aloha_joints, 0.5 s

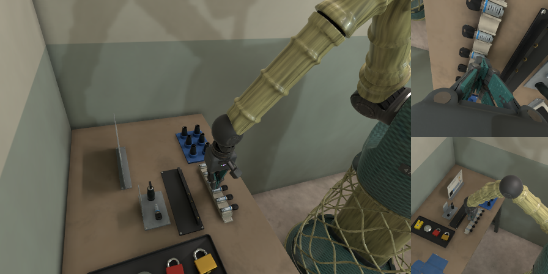R joints 142 -4 -17 114 10 -31 87, 661 -369 59, -3 -14 -99, 96 -28 1, 0. Torso joints 542. Base. Camera 1059 39 676, -51 -60 -61, -80 59 9
[2.473, -0.065, -0.288, 1.984, 0.169, -0.533, 1.513, 0.00, 0.542, 0.000, 0.000, 0.000]

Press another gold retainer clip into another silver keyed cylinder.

[2.500, -0.068, -0.293, 1.979, 0.172, -0.571, 1.513, 0.00, 0.542, 0.000, 0.000, 0.000]
